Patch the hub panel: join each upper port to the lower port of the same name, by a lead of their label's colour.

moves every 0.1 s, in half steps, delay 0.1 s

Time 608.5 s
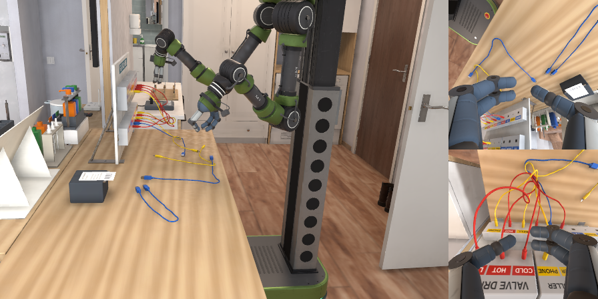C518 R424584761484599495530500405020t500481630i512518631m488518631e508580751 L486597597476594523432500427021t500520630i512482630m488482631e567592643

R630536558491426518500
R624538556489428517500
R616540553488434514500
R603538547489444512500
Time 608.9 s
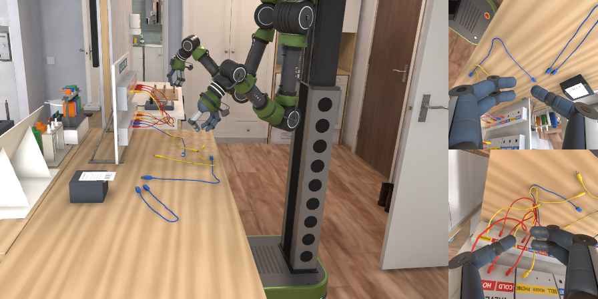C518 R447590772480596481568499427020t500481630i512518631m488518631e539591757 L486596597476594523432500427021t500520630i512482630m488482631e566592643

R590536541492458509500
R576530534494472506500
R560524526
R539514517
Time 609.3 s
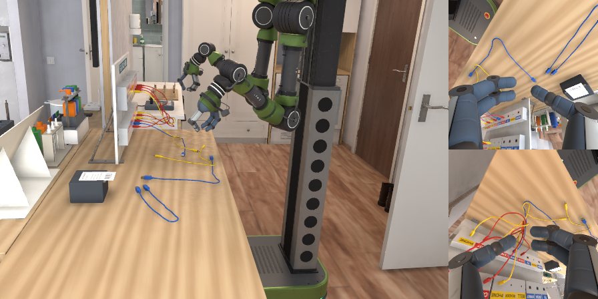C518 R460595777481594473582500443020t500481630i512518631m488518631e550592755 L486596597476594523432500427021t500520630i512482630m488482631e566592643

hold
R509502504
hold
hold
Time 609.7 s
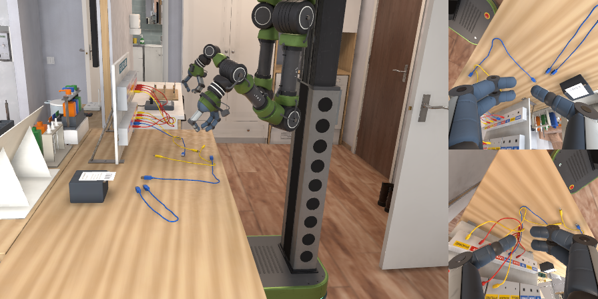C518 R464597779481594471584500445020t500481630i512518631m488518631e554592753 L486597597476594523432500427021t500520630i512482630m488482631e566592643

hold
B500499500
B500490500
B499476500
B499462500
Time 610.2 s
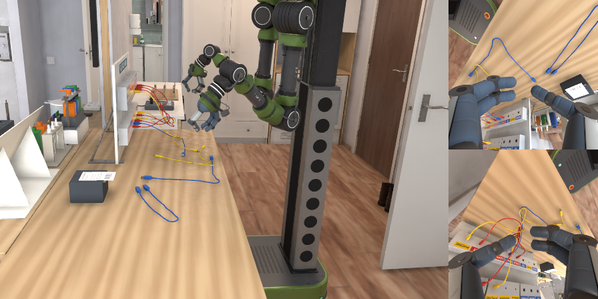C518 R464597780481594472584500445020t500481630i512518631m488518631e553592754 L486597598476594524432501427021t500520630i512482630m488482631e566592645

B499457500
B499460500
B499473499
hold
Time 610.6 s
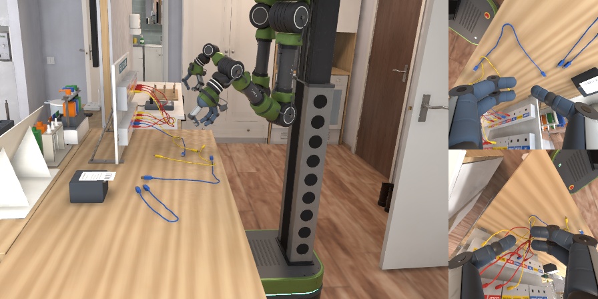C518 R462598799481594471584499445020t500481630i512518631m488518631e552592771 L484596617476594523432500427021t500520630i512482630m488482631e565592662

L504506479502500501500
hold
hold
hold
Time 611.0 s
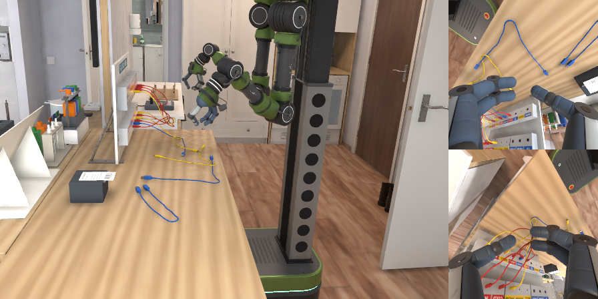C518 R463597799481594472584500445020t500481630i512518631m488518631e552592774 L484597617475594524432500427021t500520630i512482630m488482631e564592664

hold
hold
hold
hold
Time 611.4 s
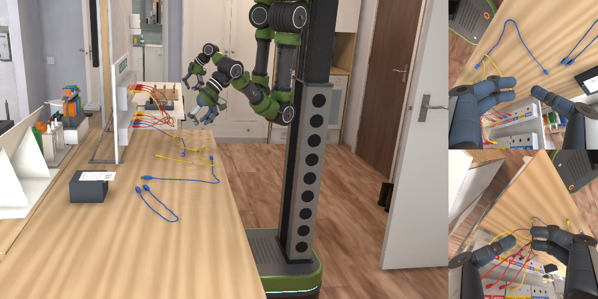C518 R462597801481594471583500445020t500481630i512518631m488518631e552592774 L484596619475594523431500427021t500520630i512482630m488482631e565592664

hold
hold
hold
hold
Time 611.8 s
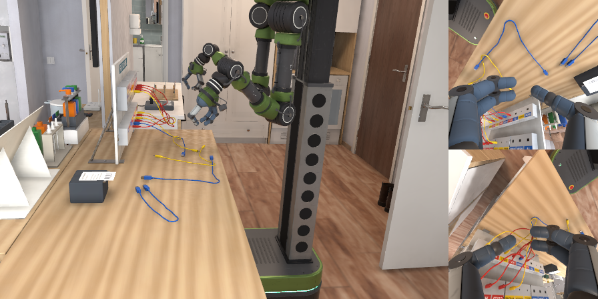C518 R462597800481594472583500445020t500481630i512518631m488518631e552592774 L484597618475594523431500427021t500520630i512482630m488482631e565592664

L506510523500502500500
L509524544500504500500
L515538572498510499500
L518548591498518499500
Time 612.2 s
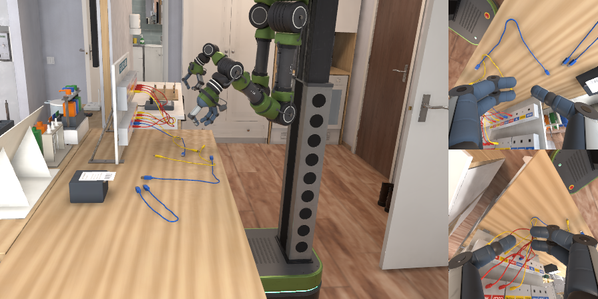C518 R462597800481594471583500445020t500481630i512518631m488518631e552592774 L485599622476594523431500428021t500520630i512482630m488482631e569592667

L521556610498528496500
L523564621496536495500
L523568628496542495500
L525570632496546495500
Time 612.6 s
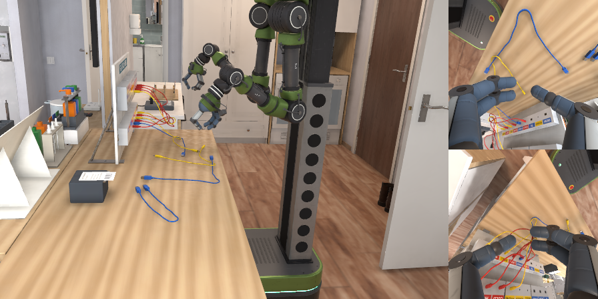C518 R463597800481594471583500445020t500481630i512518631m488518631e552592774 L487606637481595524422500437021t500520630i512482630m488482631e579591672

L525570632496548495500
L525572632496550495500
L525572632496548495500
L525574632496548495500
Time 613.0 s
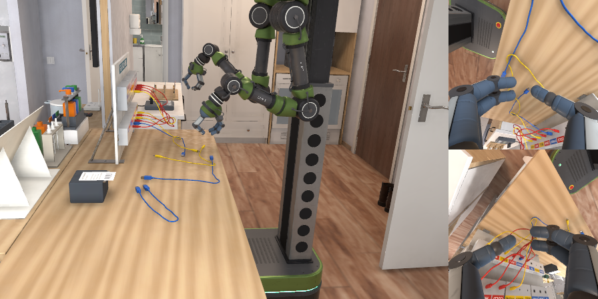C518 R462597800481594471583500445020t500481630i512518631m488518631e552592774 L491618658490596525409502459021t500520630i512482630m488482631e592588671

L522576625495542497500
L522580615497538498500
L519582594498528499500
L515580572498520499500
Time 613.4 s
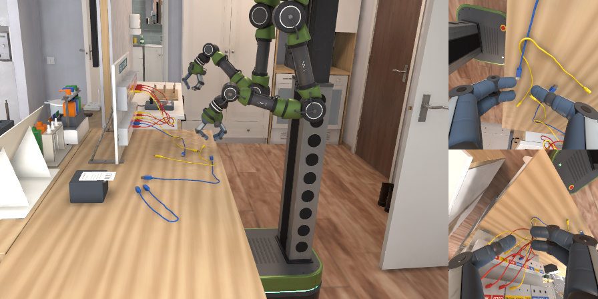C518 R463597800481594471583500445020t500481630i512518631m488518631e552592774 L494630678499597523402503482021t500520630i512482630m488482631e598586662

L509570544
L504554522
L503538509
L502524504
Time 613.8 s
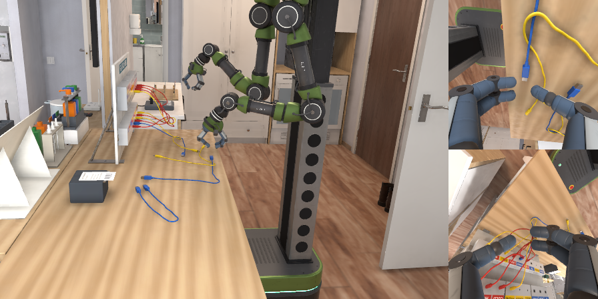C518 R462597800481594471583500445020t500481630i512518631m488518631e552592774 L496642687501597522401504490021t500520630i512482630m488482631e597586657

L502512501
hold
hold
L501500498
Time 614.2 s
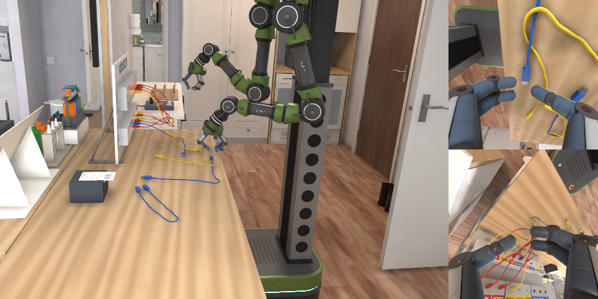C518 R462597800481594471583500445020t500481630i512518631m488518631e552592774 L496645687501597523401504490021t500520630i512482630m488482631e597586657

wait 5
L501500498
L502500497
hold
hold
hold
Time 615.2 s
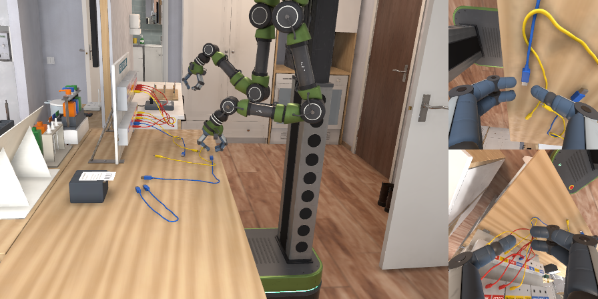C518 R462597800481594471583500445020t500481630i512518631m488518631e552592774 L496645687501597523401504491021t500520630i512482630m488482631e597586657

L499520497
L498542496
L497552498
L498548499
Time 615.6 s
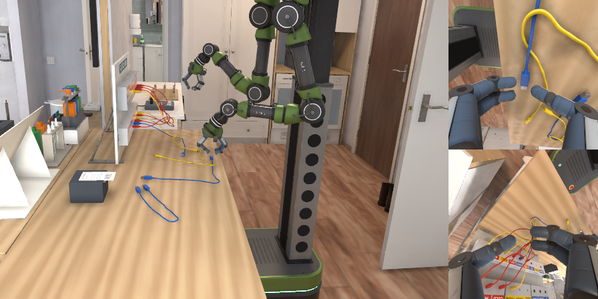C518 R463597800481594471583500445020t500481630i512518631m488518631e552592774 L496649686501597523401504491021t500520630i512482630m488482631e597586657

L500536500
L501526498
L503518499
L503512499
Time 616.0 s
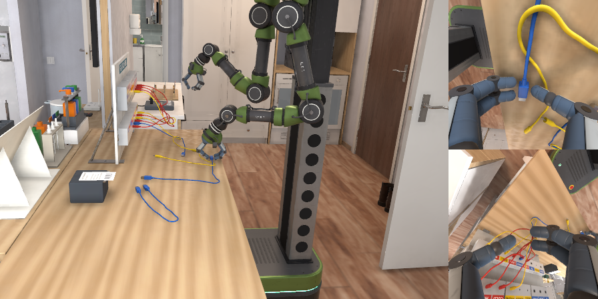C518 R462597800481594471583500445020t500481630i512518631m488518631e552592774 L495655686501597523401504491021t500520630i512482630m488482631e596587658

hold
L503506499500500500500
hold
Li500500501
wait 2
Lt500496501i500504501m500505500
hold
